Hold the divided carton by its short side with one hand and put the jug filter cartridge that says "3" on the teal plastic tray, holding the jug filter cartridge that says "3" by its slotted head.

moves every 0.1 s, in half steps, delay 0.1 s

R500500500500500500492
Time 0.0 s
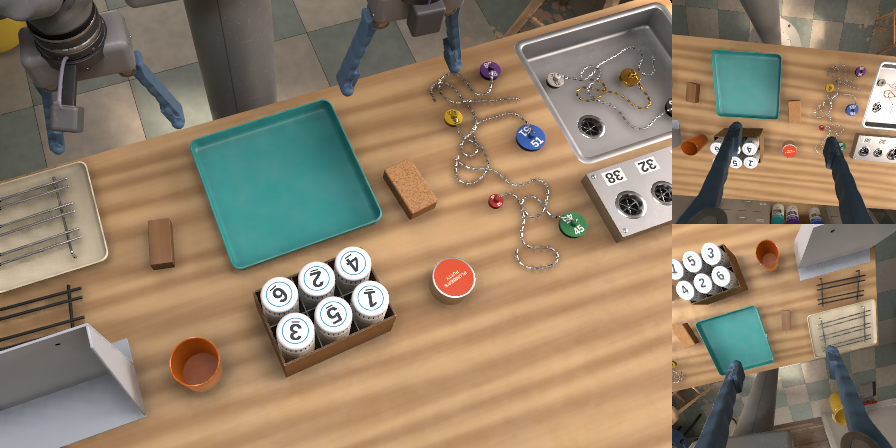C567 R443671351500600500404500474124e362625351 L527669372500600500596500527124e597632409

R508502493500502500500 L501504493500494500500
R520506480503504500483 L501510483499486502500
R541514461506512499500 L501520463498468506500
R562522439510520497475 L501530443497448510500
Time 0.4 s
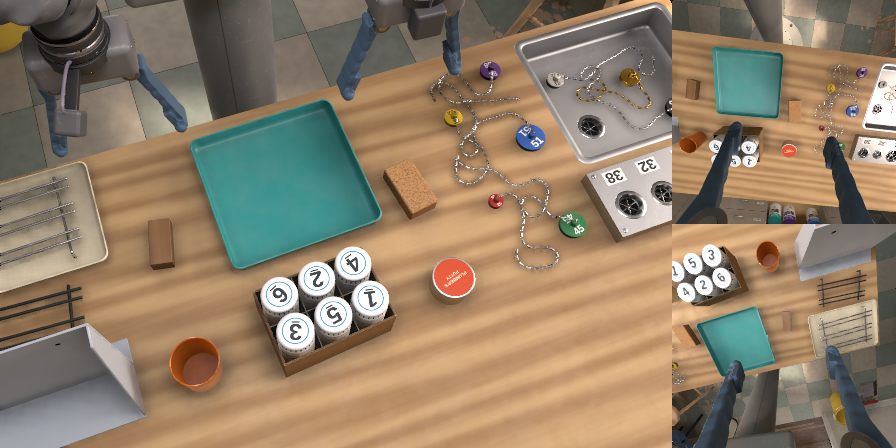C567 R445672350500600501403500475124e363625351 L527670371500600500595500531124e597632408

R580528423511526496500 L503538424497428513500
R593534413514530495466 L503546411498416516500
R598536406514532495500 L502552403498410519500e491576475
R599536405515534497492 L502558400500406520500e488584476
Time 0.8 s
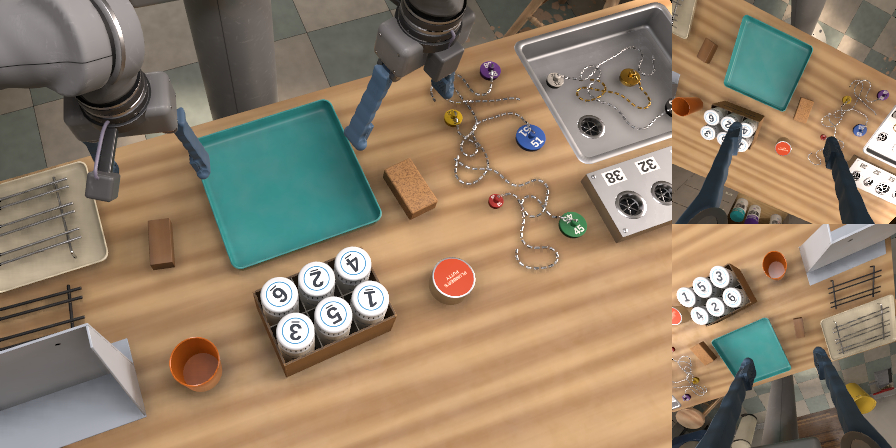C567 R457676338502600508401503488090e373628345 L527676359493600498577507564124e596639406

R600538403515534497500 L502562400503406522500e484588475
R600540403515534497491 L502566403506406522500e482588478
R599546405515534497500 L501570407506406522500
R598554406517534498500 L499576410507406523500
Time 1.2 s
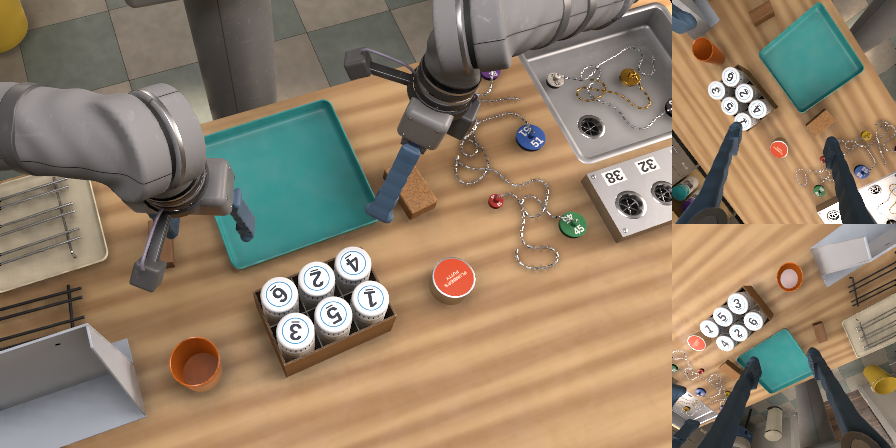C567 R473681323505599516400504507073e389631339 L527685344484598494535511593124e594652402

R594564411516534499500 L497582416510406523500
R591574416516534499500 L495588422512408524500
R578588426513530500500 L493592434513418523500e470598497
R565600439510526500497 L491590447510434520500
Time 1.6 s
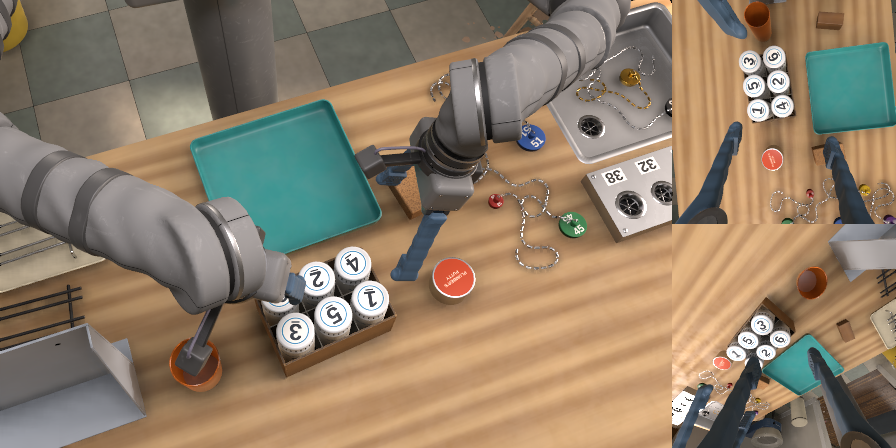C567 R487691309509596525403502525073e408637337 L527698331476596490484506599124e590665399

R546598457507518501497 L491580463506454515500
R529586472503510500497 L492564478504472508500
R514560485500504500497 L496544489
R506536492
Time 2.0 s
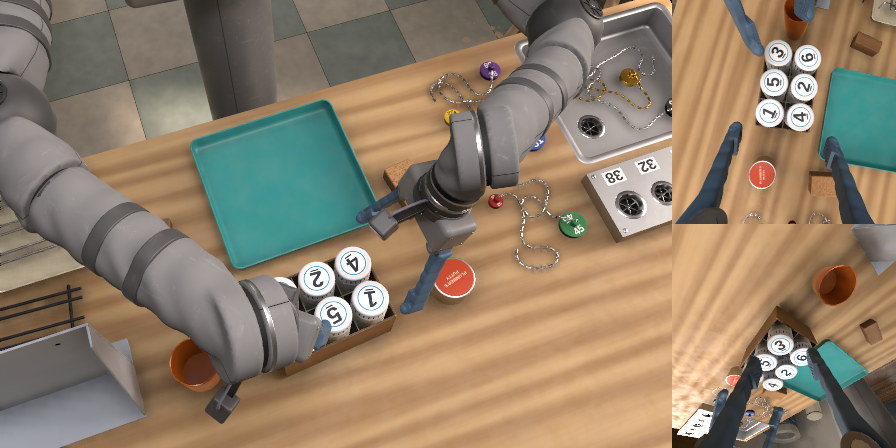C567 R494706303511595529406500534070e423645337 L526710325471595488459500591124e586678399

L498510499
hold
hold
hold
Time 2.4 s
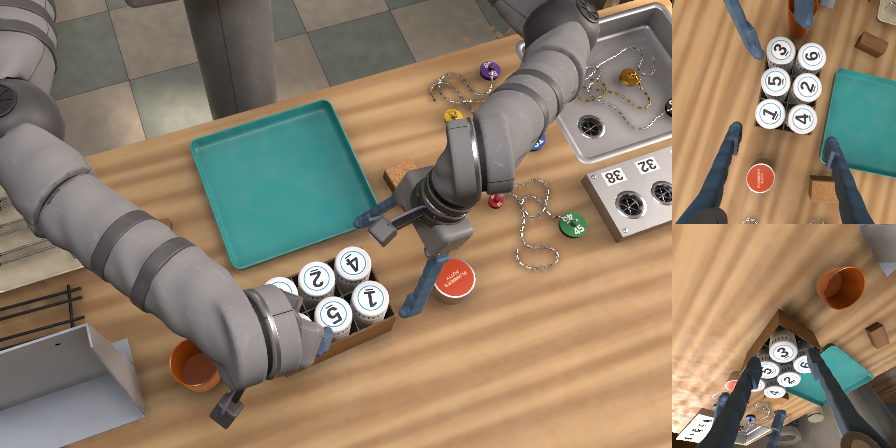C567 R495709302511595528406501535070e424648337 L525712324471595487458500591124e586680400

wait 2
R500506500 L497514498
R500514500 L495528496
R500526500 L491552495
R500534500 L488568493
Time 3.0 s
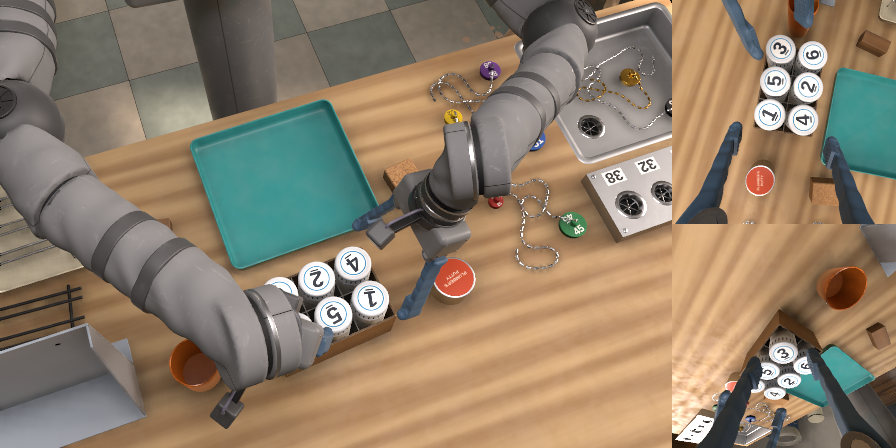C567 R495710302511595528406501535070e424648337 L525715324471595487458500591124e585681400

R500540500 L488572493e483546509
R500540500 L489566494
R500536500 L491552495
R501528498 L492540497497500500474
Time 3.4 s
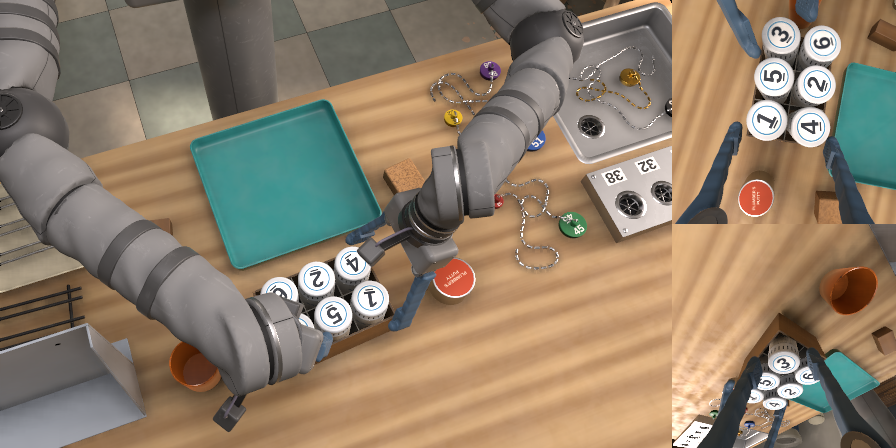C567 R495716302511595528406501535070e424652337 L523726323471595487458499591124e583687401

R500524500
R500522500500502500464 L497512498
R502516501 L498504499500500500500
R500510500
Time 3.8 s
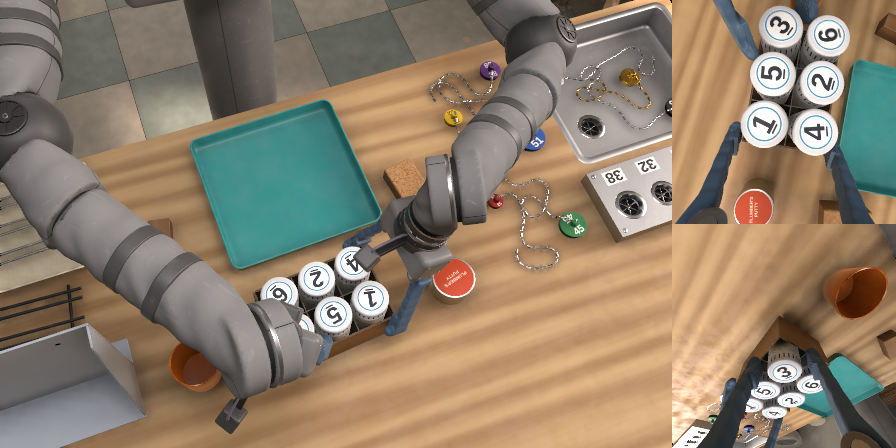C567 R495720302511595528406501535069e424654337 L522729323471595486458500591121e582690401

R500504500500500500500
hold
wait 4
R500492500
R500478500
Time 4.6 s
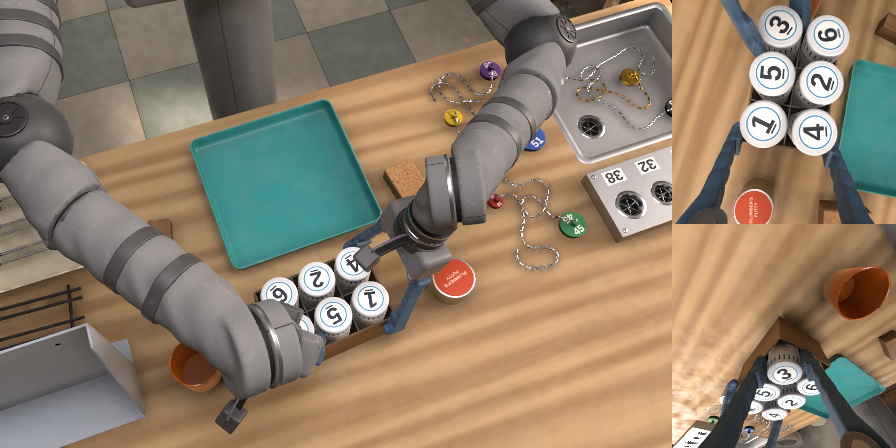C567 R495721302511595528406501535050e424654338 L522729323471595486458500591118e582690401

R500452500e498480499
R500428500
R500412500
R500402500
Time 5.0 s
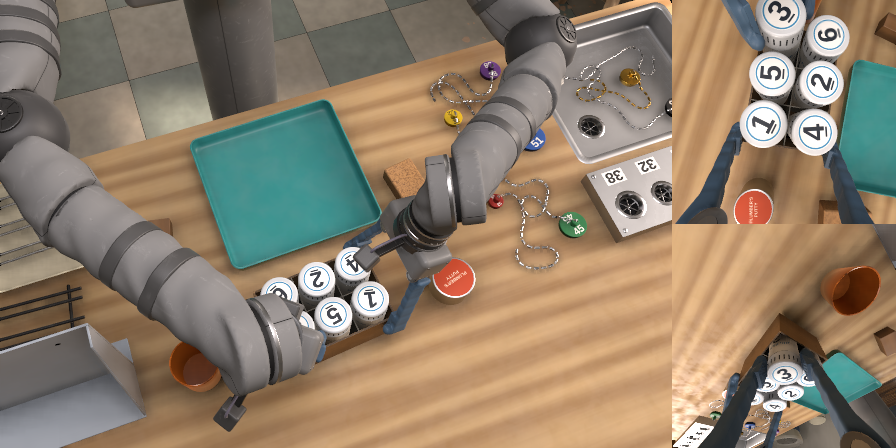C567 R495715302511595528406501535050e424652337 L522729323471595486458500591118e582690401

R500396500
R500398500
R500410500
R500426500
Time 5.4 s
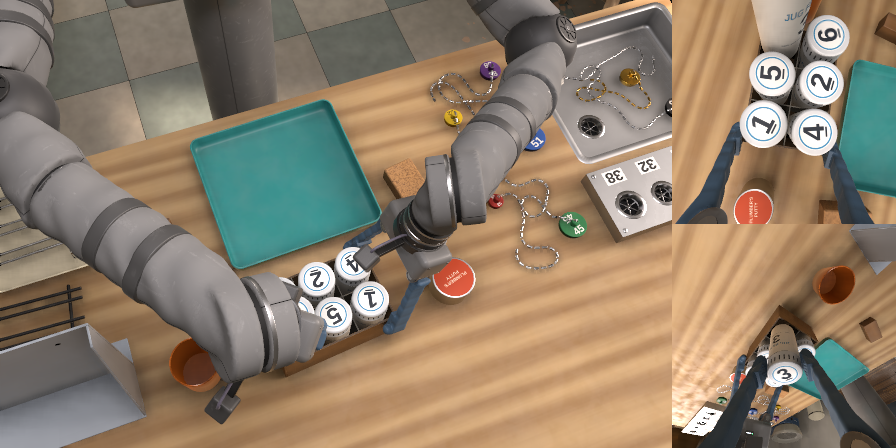C567 R495699302511595528406501535050e424643338 L522729323471595487458500591118e582690401

R500452500
hold
R500490500
hold
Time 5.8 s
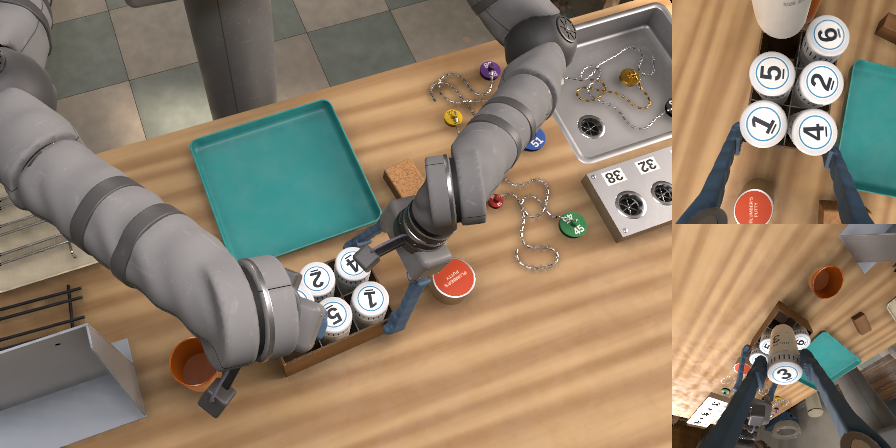C567 R495690302511595528406501535050e426637339 L522729323471595487458500591118e582690401

hold
hold
R501482506
R499460514
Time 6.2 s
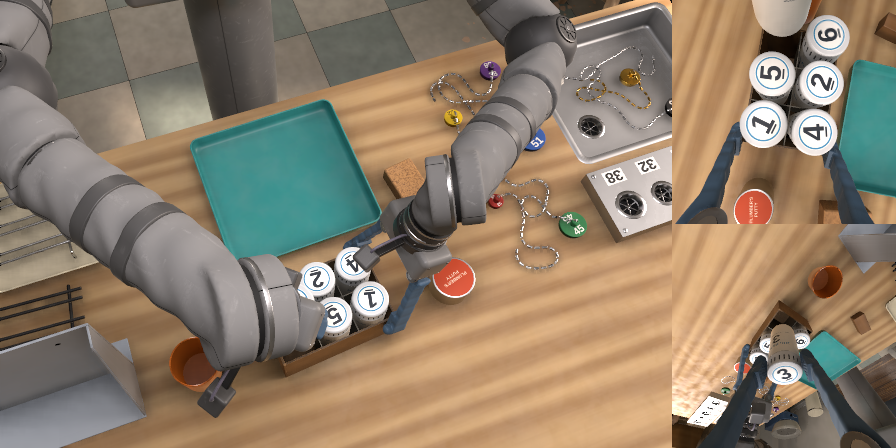C567 R495690302511595528406501535050e426637339 L522729323471595487458500591118e582690401

R497430530
R495408549
R492398572
R489400595e440458502
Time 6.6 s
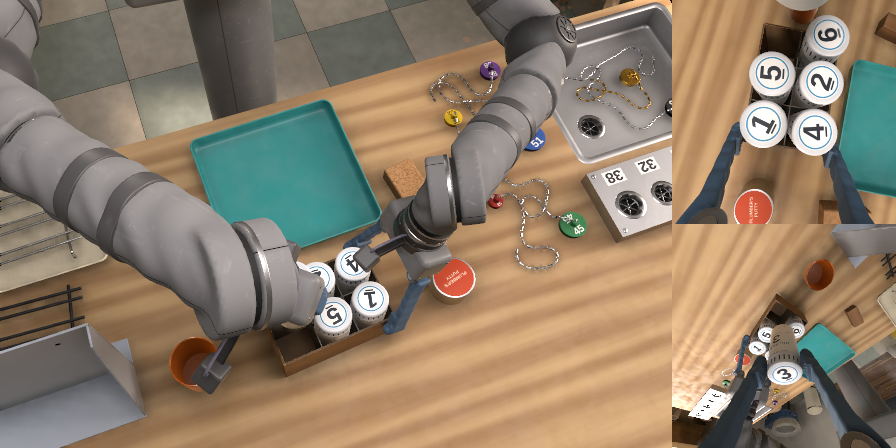C567 R495679307511595528406501535050e423632339 L522729323471595487458500591118e582690401

R487416614
R486434629
R483456639
R482472643
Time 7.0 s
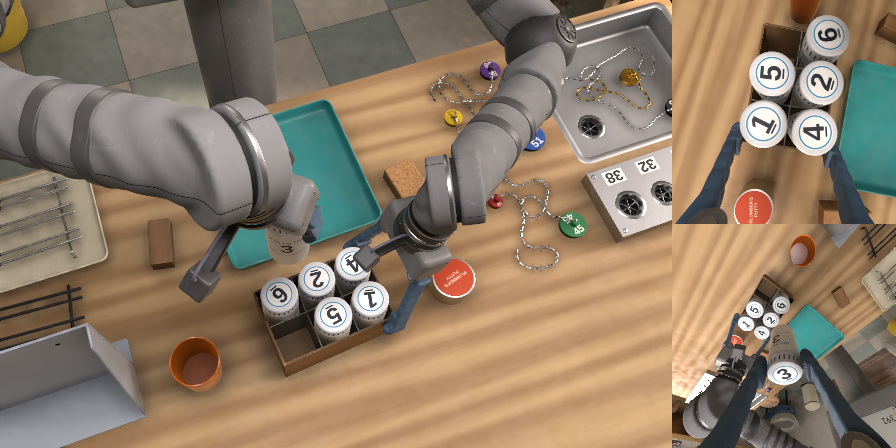C567 R493666324511596527406501535050e413626339 L522729323471595487458500591118e582690401

R481488648
R483500649e469538491
R485518646
R486538639
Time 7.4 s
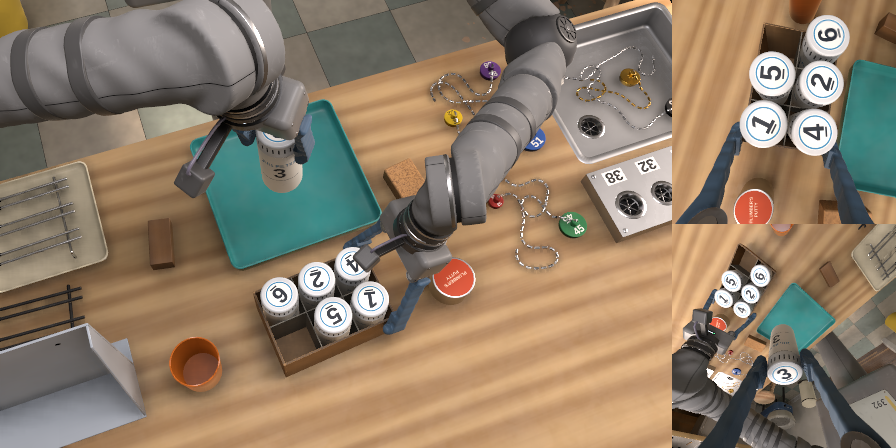C567 R490664347511596527406501535050e405628338 L522729323471595487459500591118e582690401

R487568621
R489594603
R492618575
R495634549e492604494
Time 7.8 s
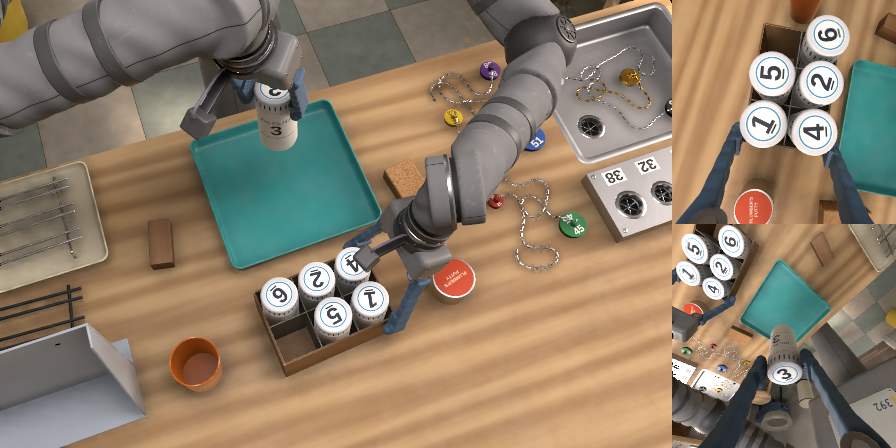C567 R488675366511596527406501535050e403638337 L522729323471595487459500591118e582690401

R496644528e488604499
R497646513e485602503
R499646507
R500642503
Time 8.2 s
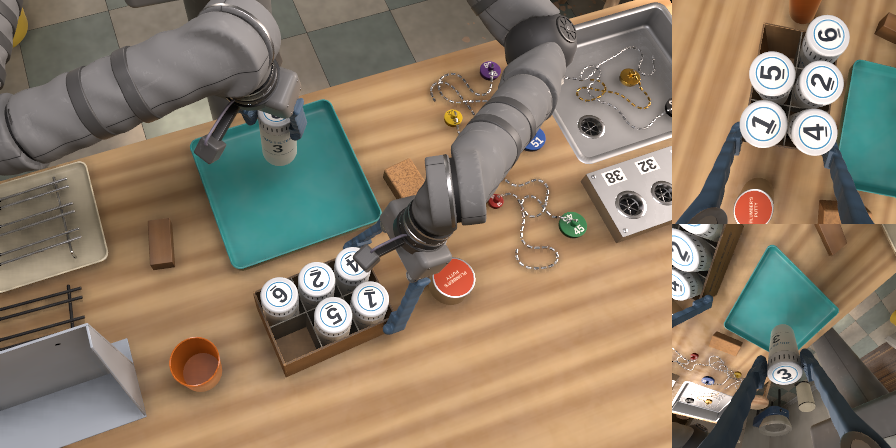C567 R488697370511595528406500535050e402654336 L522729323471595487459500591118e582690401

R500624503
R500600500
R500572500
R500548500
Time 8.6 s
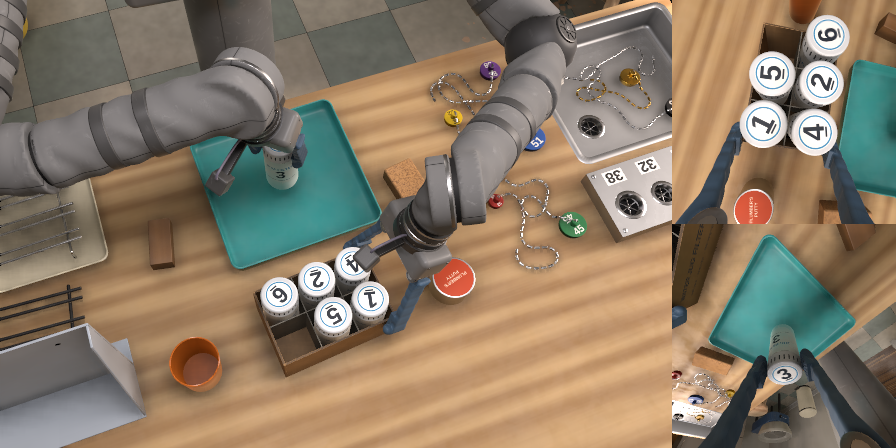C567 R488716371511595528406500535050e400666337 L522729323471595487459500591118e582690401

R500528500
hold
hold
hold
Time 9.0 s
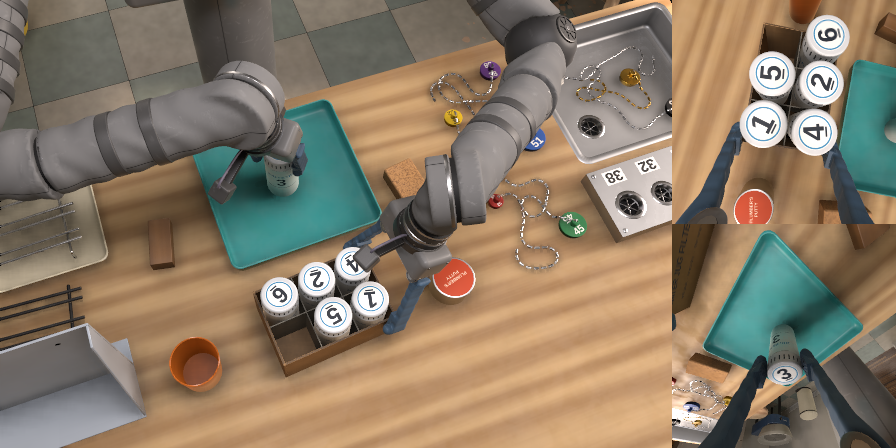C567 R488721371511595528406501535050e399670338 L522729323471595487459500591118e582690401

R500502500500500500526
hold
hold
hold
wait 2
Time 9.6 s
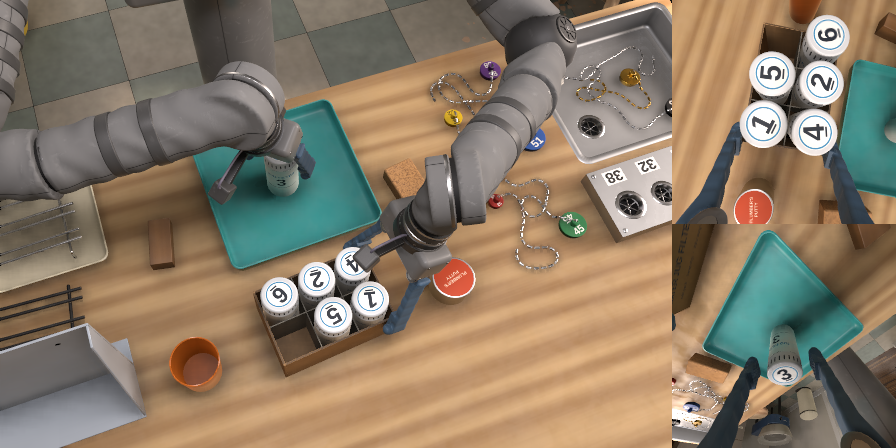C567 R488721371511595528406501535076e399670338 L522729323471595487459500591118e582690401

R500496500 L500502500500500500510
R500482500
R498464499
R498434499e505468494
R497406498
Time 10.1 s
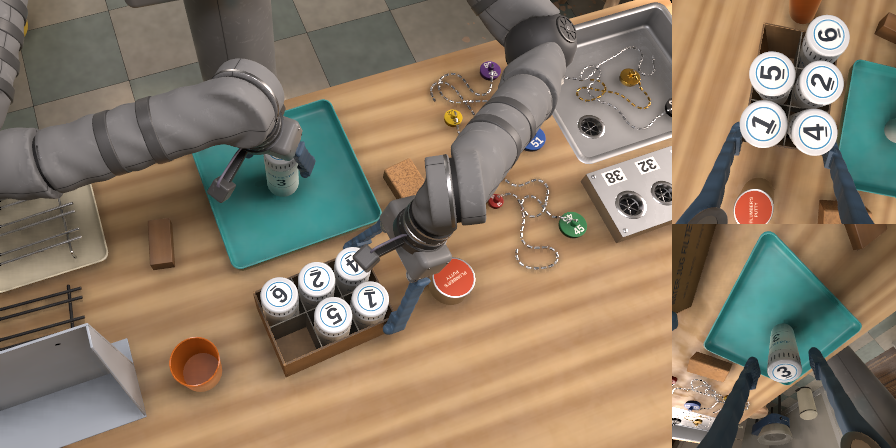C567 R488719371511595528406501535076e399669338 L522730323471595487459500591121e582690401

R485386496
R471378492 L500498500
R454382487 L502488501
R441394485 L503474502
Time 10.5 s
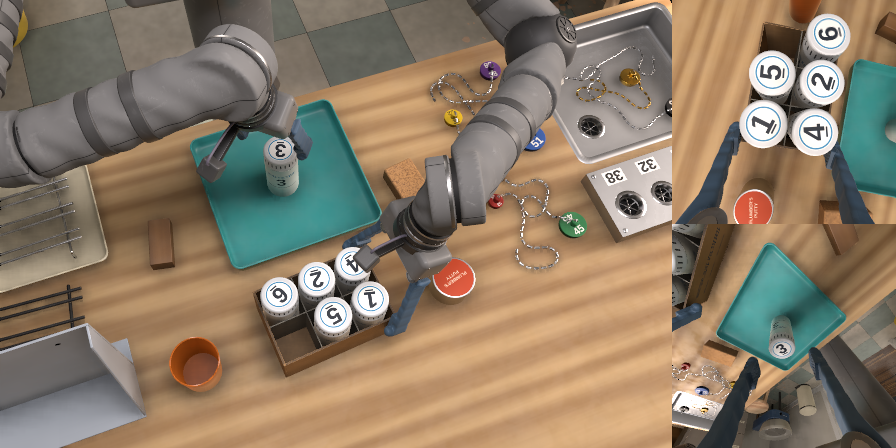C567 R486703370511595528406501535076e399660337 L522730323471595487458500591124e582690401

R444416484 L509450505
R453438489 L512426507
R472464494 L519400512
R485480496 L521380519e525436491
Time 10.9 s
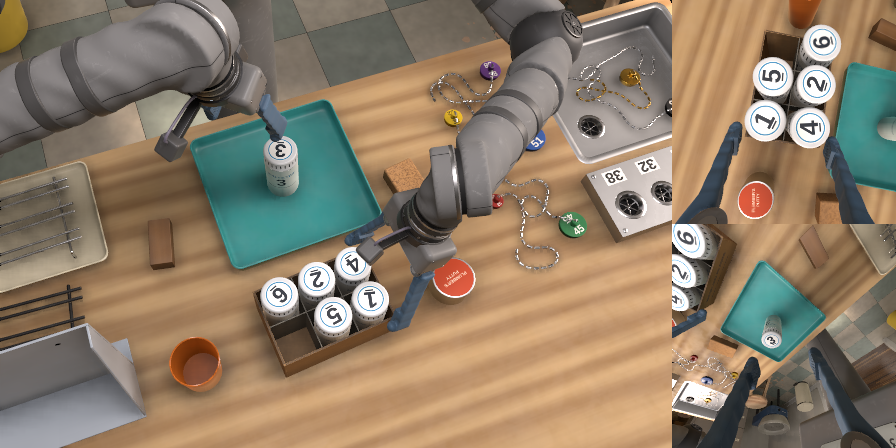C567 R478688368512595528406501535076e391650337 L523723323471595486459500591124e583686401

L518372529e525432494
L513374535e524434496
L509396537
L505420532
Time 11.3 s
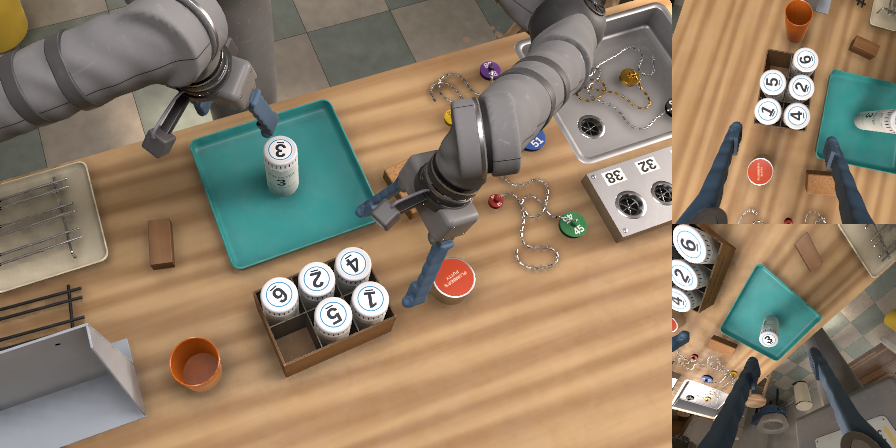C567 R476686367511595528406501535076e389649337 L526705327471595486458501591124e587676400

L502452520
hold
hold
hold
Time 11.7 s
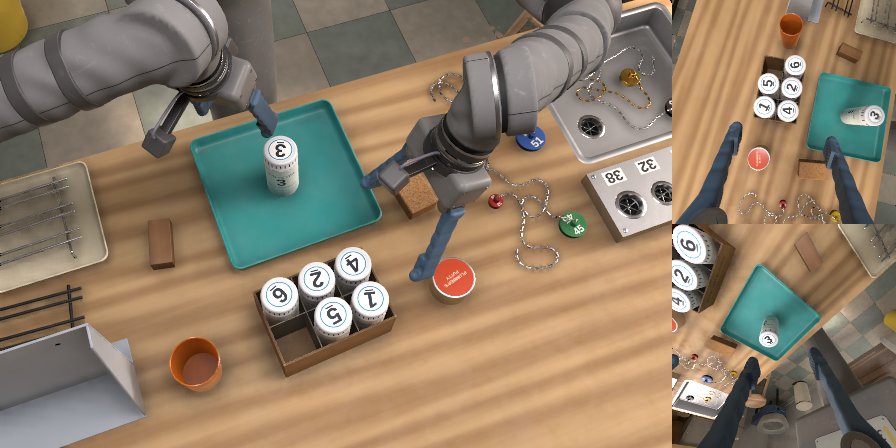C567 R476686367511595528406501535076e389649337 L527694331471595486458501591124e590670400

hold
hold
hold
hold
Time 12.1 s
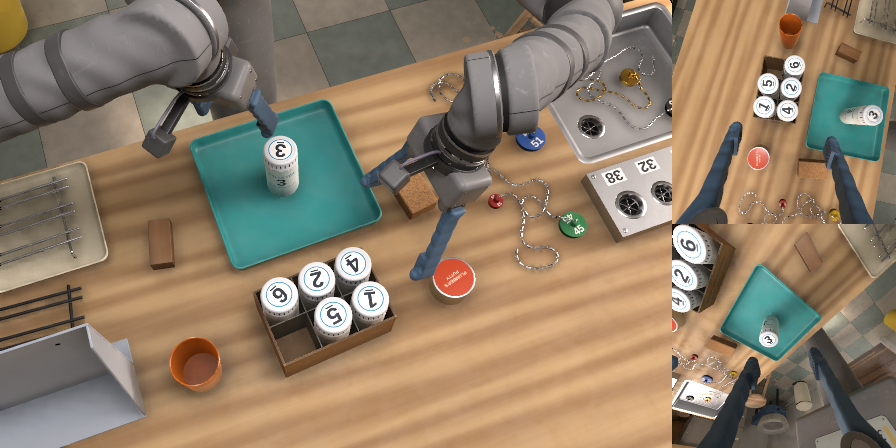C567 R476686367511595528406501535076e389648337 L527694331471595487458500591124e590670400

hold
hold
hold
hold
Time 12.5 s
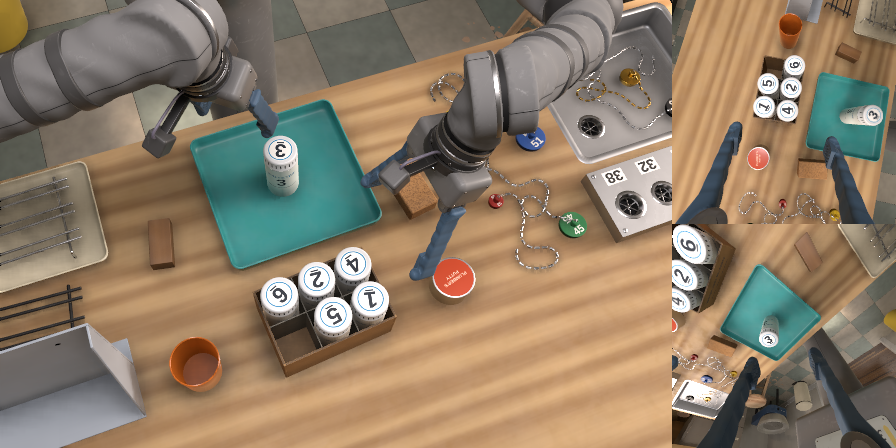C567 R476686367511595528406501535076e389648337 L527694331471595487459500591124e590670400

done
